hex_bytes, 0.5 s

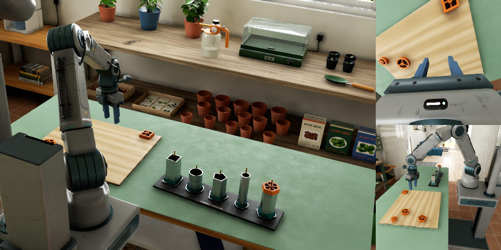R -245 912 1647, 5 100 5, 74 0 -67, 49. Base. Camera 1047, 3 49 87, 100 -6 0

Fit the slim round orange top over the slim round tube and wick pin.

7352298A981A82576F8DE800800800
